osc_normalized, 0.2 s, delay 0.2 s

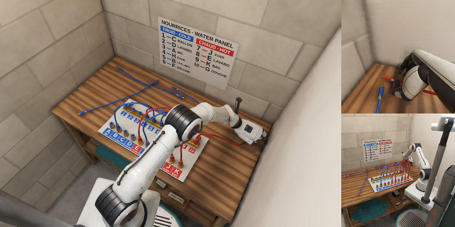R 668 -524 37, 41 -25 -88, -39 -92 8, 9, tips 24 44 155, 25 89 157, 9 61 105, -14 57 94, -30 55 85. Base. Camera -89 -226 1124, 58 14 -80, 24 -97 0

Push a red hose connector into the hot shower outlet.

[0.073, -0.028, -0.068, -0.006, -0.014, -0.001, 0.86, 0.000, 0.000, 0.000, 0.000, 0.000, 0.000, 0.000, 0.000, 0.000, 0.000, 0.000, 0.000, 0.000, 0.000, 0.000, 0.000, 0.000, 0.000]
